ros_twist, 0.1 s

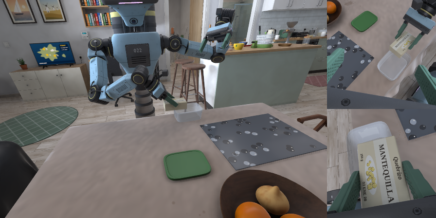R 408 147 113, 3 72 -69, 100 -3 0, 63. L 350 352 345, 52 -56 -64, -82 -55 -18, 110. Camera 1068 -4 421, -88 13 -46, 17 98 -5

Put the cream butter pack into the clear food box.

right_twist: {linear: {x: -0.055, y: 0.163, z: -0.004}, angular: {x: 0.07, y: -0.03, z: 0.11}}
right_gripper: {position: 0.060}
left_twist: {linear: {x: 0.000, y: 0.000, z: 0.000}, angular: {x: 0.00, y: 0.00, z: 0.00}}
left_gripper: {position: 0.110}
